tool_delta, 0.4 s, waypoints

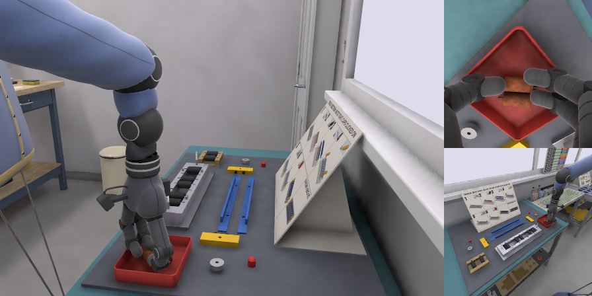R -138 410 585, 0 100 0, -59 0 81, 26, tips 0 -27 159, 15 16 158, -15 27 162. Base. Camera 442, 0 30 95, 100 -1 0

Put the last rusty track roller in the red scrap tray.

R499500501500500500511t500494500i500509500m500506500 B500500500
